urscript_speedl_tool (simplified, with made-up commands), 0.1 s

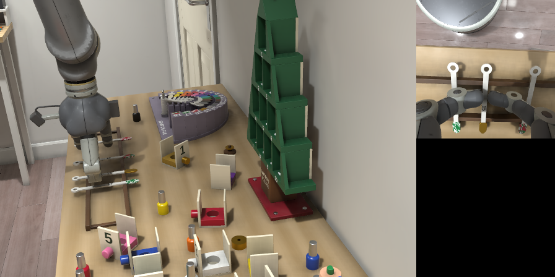R -261 494 952, -1 100 2, -20 -2 98, 5, tips 0 -15 158, 30 124 157, 0 13 160, -30 123 159. Camera 513, -2 41 91, 100 6 0

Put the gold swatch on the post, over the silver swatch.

speedl(in_tool([0.003, -0.002, 0.004, 0.00, 0.00, 0.00]), a=5)
rq_move(246)
set_thumb([0.000, 0.000, 0.000])
set_index([0.000, 0.000, 0.000])
set_middle([0.000, 0.000, 0.000])
set_ring([0.000, 0.000, 0.000])
